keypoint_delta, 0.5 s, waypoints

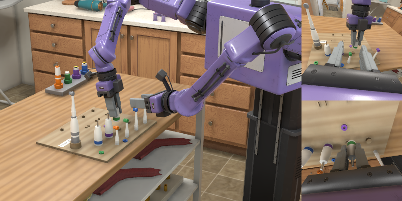R -122 672 1564, 19 98 -4, 42 -4 91, 22. L -34 580 1439, -70 25 66, 69 1 73, 42. Base. Camera 742, 0 37 93, 100 0 0

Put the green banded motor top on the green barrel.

R447483600474504552505498480 L500500500 B500500500
